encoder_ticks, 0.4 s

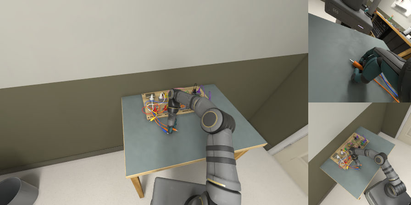R joints 7 64 39 65 -17 96 -128, 446 118 -2, -7 -19 -98, -94 34 0, 12, tips 15 22 90, 15 56 92, 5 37 62. Torso joints 540. Base. Camera 20 171 654, 69 10 -71, 15 -99 0
2129,2774,2494,2786,1857,3136,597,12,15,22,90,15,56,92,5,37,62,540,0,0,2048

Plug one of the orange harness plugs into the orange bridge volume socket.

2128,2775,2494,2785,1856,3136,597,5,15,27,90,15,51,92,5,37,62,540,0,0,2048
